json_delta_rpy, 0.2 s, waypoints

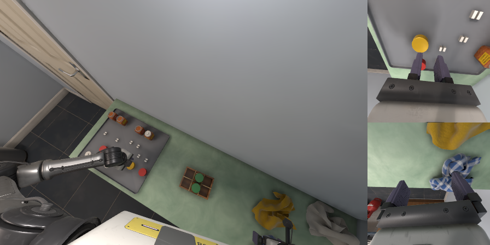R 50 -400 170, 0 0 -100, 0 -100 0, 94. L 201 339 98, 0 0 -100, 97 -26 0, 28. Base. Head 15 69. Camera 214 15 883, 35 9 -93, 26 -97 0

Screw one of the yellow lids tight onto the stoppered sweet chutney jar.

{"right": {"position": {"x": 0.5, "y": 0.0, "z": 0.4}}, "left": {"position": {"x": -20.7, "y": 5.1, "z": -15.2}, "rotation": {"roll": -0.1, "pitch": 0.2, "yaw": 2.7}, "grip": 0.63}, "base": {"forward": -0.1, "left": -0.1, "turn_left": 0.0}, "head": {"pan": 0.1, "tilt": 0.0}}
